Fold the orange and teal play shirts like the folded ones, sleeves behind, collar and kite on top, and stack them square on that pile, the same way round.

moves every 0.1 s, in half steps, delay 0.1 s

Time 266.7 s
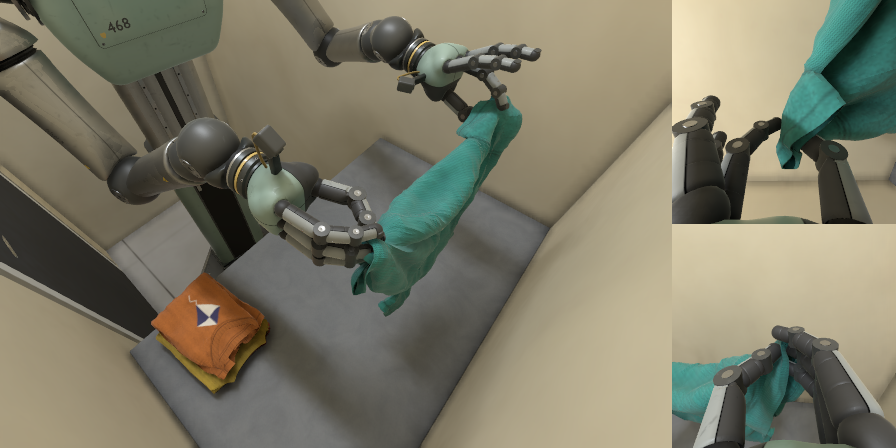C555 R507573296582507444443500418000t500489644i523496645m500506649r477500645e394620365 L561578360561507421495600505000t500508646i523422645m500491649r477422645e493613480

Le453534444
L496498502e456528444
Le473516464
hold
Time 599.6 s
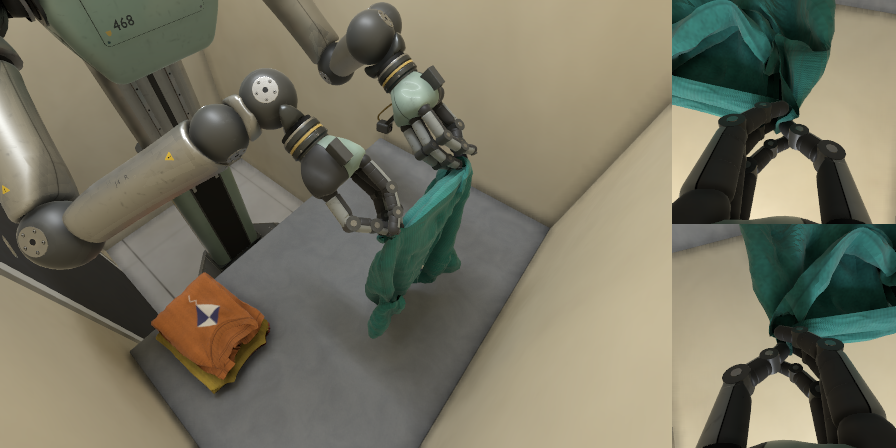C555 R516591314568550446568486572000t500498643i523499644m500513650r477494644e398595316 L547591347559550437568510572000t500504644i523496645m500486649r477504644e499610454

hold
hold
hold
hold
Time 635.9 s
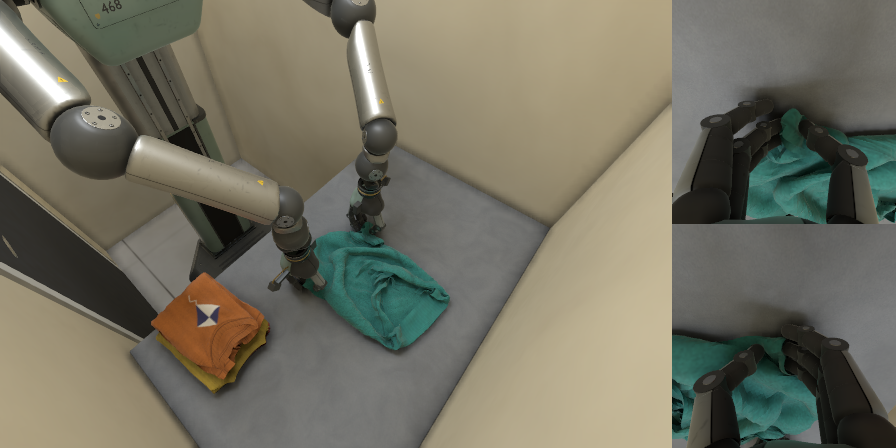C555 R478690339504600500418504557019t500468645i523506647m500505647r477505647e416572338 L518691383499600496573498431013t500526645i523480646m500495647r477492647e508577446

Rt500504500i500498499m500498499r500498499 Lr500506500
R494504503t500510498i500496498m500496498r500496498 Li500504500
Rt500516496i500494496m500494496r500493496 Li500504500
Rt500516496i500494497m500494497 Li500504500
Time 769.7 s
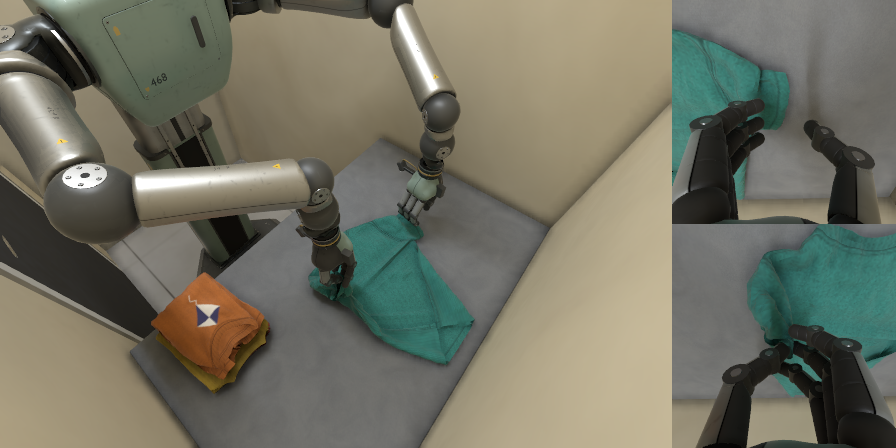C555 R500670333516598488561500579000t500497643i523514645m500514649r477493643e425575314 L555681387501600493581504559046t500533645i523470646m500469647r477470647e529574453

R520502525495502497500 L496496501
R521506526493502498500 L496496501
R519510526493502498500 L496494501
R519512526493500498500 L496494501
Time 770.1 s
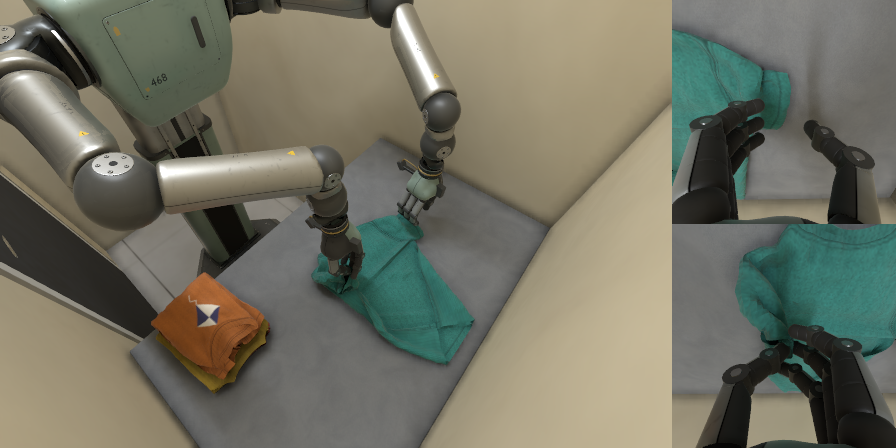C555 R505670338518597484562502578000t500497643i523514645m500514649r477493643e431575320 L555680387500600494581504559046t500533645i523470646m500469647r477470647e529574453

R517514525495500497500 L496496501
R517516525496502498500 L494496499501500502500
R516516520496502498500
R516516520496500498500 L496496498
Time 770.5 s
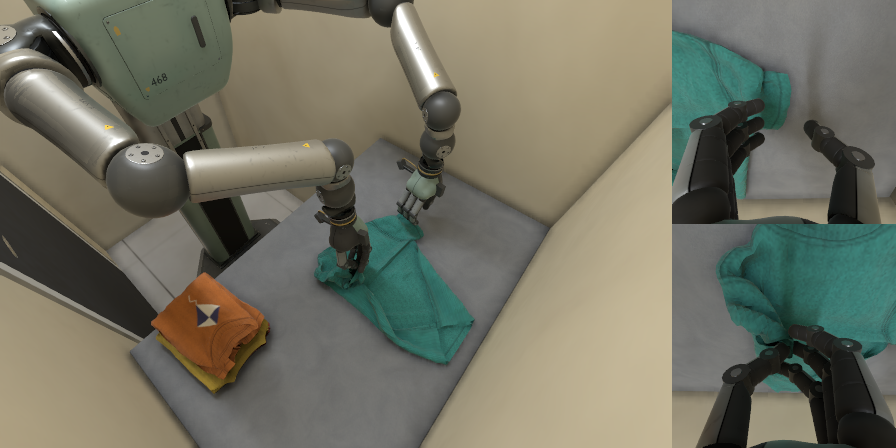C555 R510674344519596480563504578000t500497643i523514645m500514649r477493643e436578326 L555680387499600494581504559046t500533645i523470646m500469647r477470647e529573453

R514518520495500497500
R511518520495502497500
R510516515496502498500
R505508509
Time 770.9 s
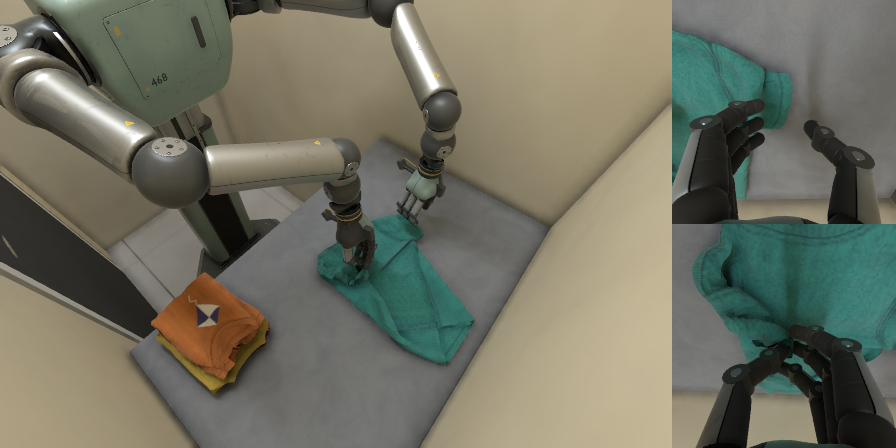C555 R514678348520595476564506577000t500498643i523514645m500514649r477493643e440581332 L554680387499600494581504559046t500533645i523470646m500469647r477470647e529573452

hold
hold
hold
hold
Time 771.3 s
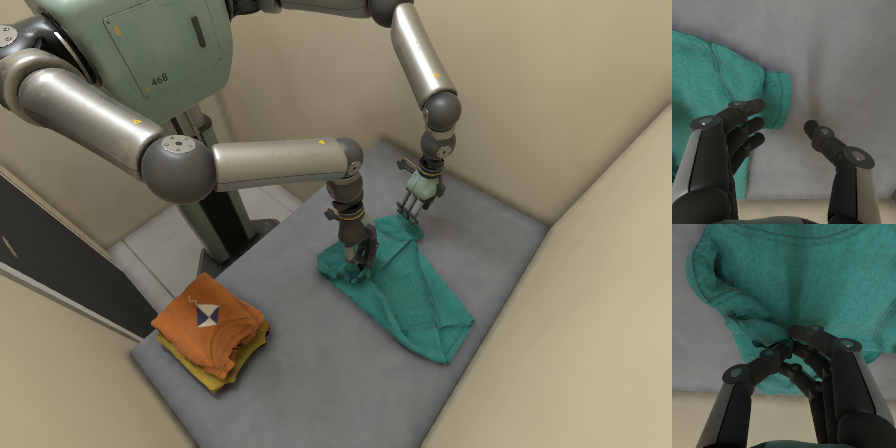C555 R515679349520595475564507577000t500498643i523514645m500514649r477493643e441582334 L555680387499600494581504559046t500533645i523469646m500469647r477470647e529573452

R497498500
hold
R496498498
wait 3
R498502504502498499500
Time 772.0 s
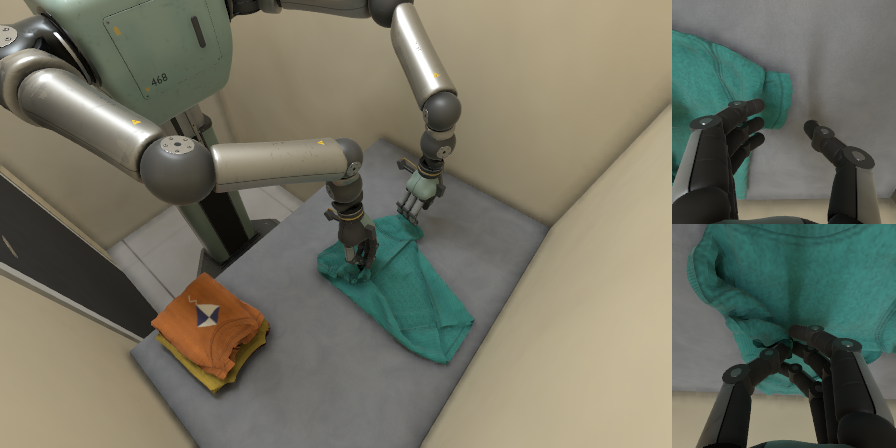C555 R514679349520595475564507577000t500498643i523514645m500514649r477493643e441582334 L554680387499600494581504559046t500533645i523470646m500469647r477470647e529573452

R501506507502494496500
R502510509502492493500
R503512507502492493500
R502512509502492493500
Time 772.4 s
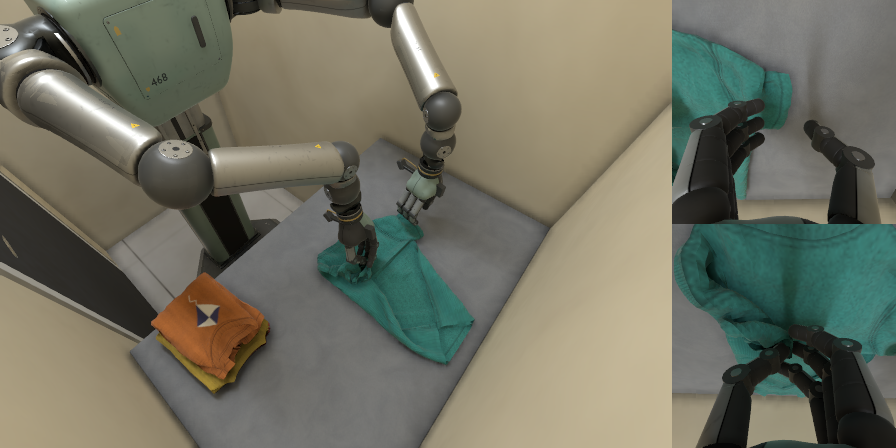C555 R515681350524594477561504579000t500498643i523514645m500514649r477493643e440583333 L554680387499600494581504559046t500533645i523470646m500469647r477470647e529573452

R502512509504492492500
R502510509505494493500
R501510507503494495500
hold
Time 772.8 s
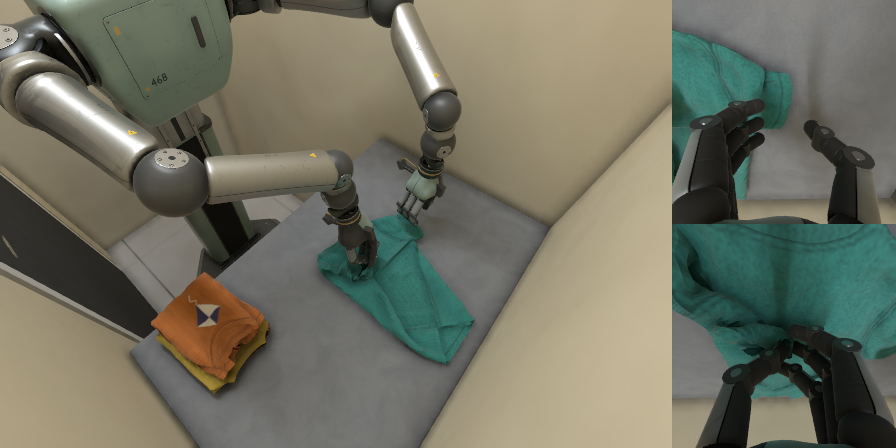C555 R517684352529594481557499582000t500498643i523514645m500514649r477493643e438585331 L554680387499600494581504559046t500533645i523470646m500469647r477470647e529573452

hold
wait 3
Rt500505496i500501500m500489495r500506501
R500498500t500492500i500504501m500498497r500517503
Rt500482502i500506502m500506498r500520503
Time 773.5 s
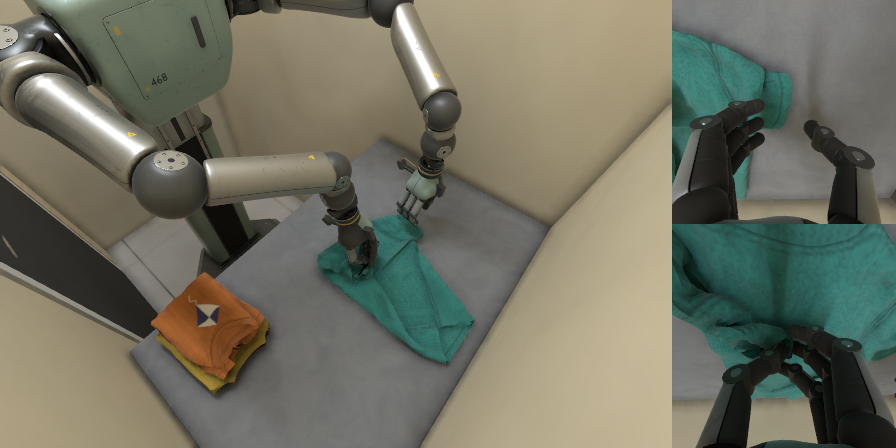C555 R517685352530593482556498583000t500497643i523514645m500514649r477494643e438585330 L554680387499600494581504559046t500533645i523470646m500469647r477470647e529573452

Rt500480502m500508498r500519502
R498498504r500515501
R499496506t500492500m500504500
R501496504t500497500e508494509
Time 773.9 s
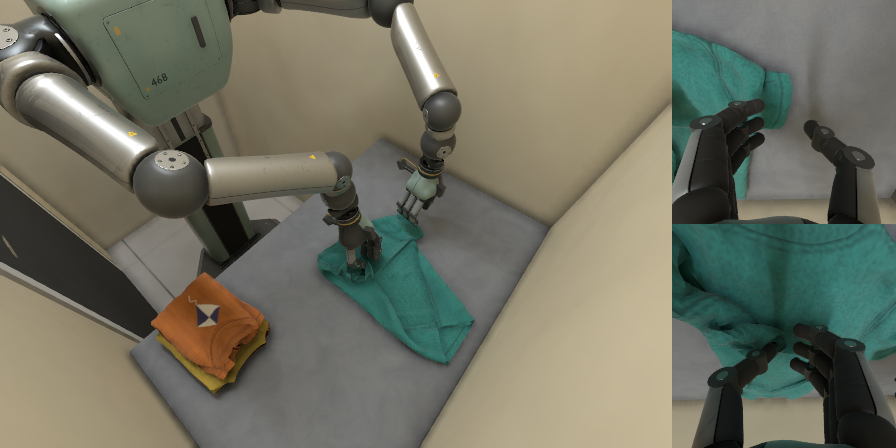C555 R517685353530593482556498583021t500481645i523520647m500519646r477515646e438585331 L554680387499600494581504559046t500533645i523470646m500469647r477470647e529573452

R502494506499500498500
R505494509
R505494509
R506494511
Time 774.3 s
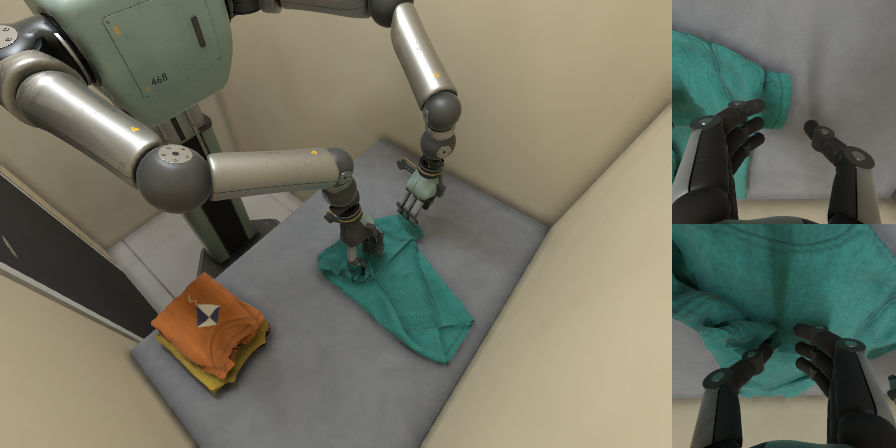C555 R519684354531593481555498583025t500478645i523520647m500521647r477520646e439584332 L554680387499600494581504559046t500533645i523470646m500469647r477470647e529573452

R506494511
R504494512
R502494509
hold
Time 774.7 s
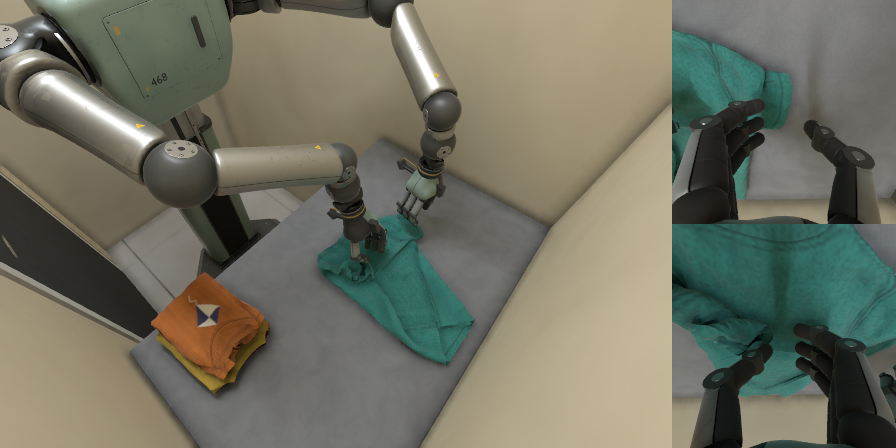C555 R520683357531593481555498583025t500478645i523520647m500521647r477521646e441584335 L554680387499600494581504559046t500533645i523470646m500469647r477470647e529573452

hold
hold
R494480499503500500500t500496500i500505500m500504500r500504500
R492462499506500501500t500493500i500508500m500507500r500507500
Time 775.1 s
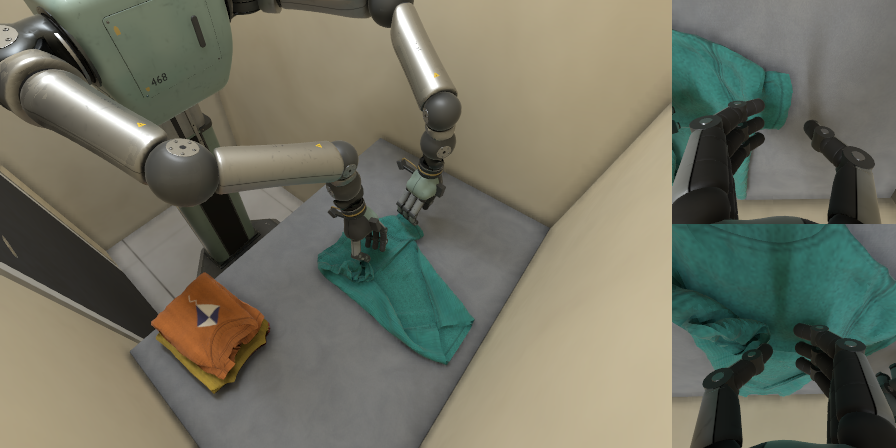C555 R520682357531593481555498583025t500478645i523520647m500521647r477521646e441584335 L554680387499600494581504559046t500533645i523470646m500469647r477470647e529573452

R492456496507500499500r500507500
R489460493507502499500
R480468485508504504500m500502500
R473474473509504508500
